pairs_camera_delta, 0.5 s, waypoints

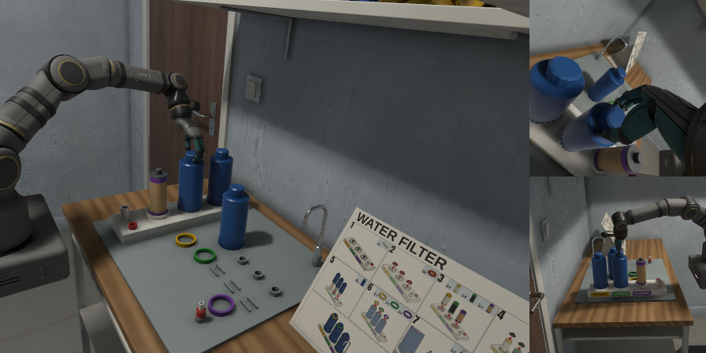R -217 -62 1070, -12 91 39, 64 37 -67, 34, tips 12 16 104, 21 62 105, 6 63 105. Base. Camera 608, 12 -91 -39

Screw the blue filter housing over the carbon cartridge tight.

position x=-1 y=+1 z=+0 rotation rx=-0.8 ry=+5.9 rz=+2.5 grip=+10 thumb thumb_x=+0 thumb_y=-8 thumb_z=+0 index index_x=+0 index_y=+7 index_z=+0 middle middle_x=+0 middle_y=+7 middle_z=+0 | base forward=+0 left=+0 turn_left=+0.0
